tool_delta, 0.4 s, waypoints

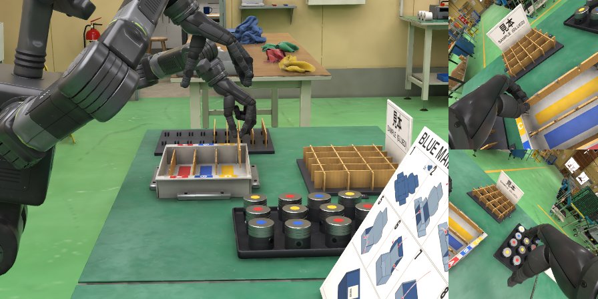R -20 212 1321, 0 100 0, 98 0 18, 96, tips 15 -12 123, 21 106 124, 4 106 125, -13 107 122, -28 104 102. L 29 401 1675, -5 100 -9, -100 -5 5, 0, tips 15 -39 125, 20 -53 125, 5 -52 124, -10 -40 66, -21 -39 60. Base. Camera 486, 0 26 97, 100 2 0

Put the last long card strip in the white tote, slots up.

R500500500500500500500 L496500509t501485495i500510496m500504497r500500501l500500499 B500500500
